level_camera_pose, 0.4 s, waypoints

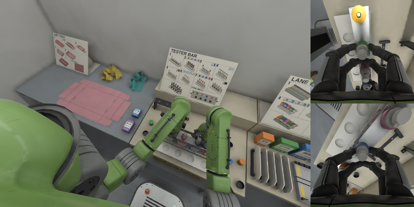R 257 703 274, 0 100 0, -31 0 95, 25, tips 18 -20 146, 18 21 146, -18 6 142, -18 -4 141. L 107 702 325, 0 100 0, 52 0 85, 23, tips 19 19 146, 18 -20 146, -18 -3 141, -18 6 141. Base. Camera 844, 0 80 60, 100 0 0
R564676318500600500469500595025t500500500i500500500m500500500r500500500 L527675331500600500552500585023t500500500i500500500m500500500r500500500 B500500500

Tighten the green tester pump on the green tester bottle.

R564676318500600499476501597010t501535481i498454472m500471480r500528480 L527675331500600500554500584009t498463479i504550465m500532476r500467477
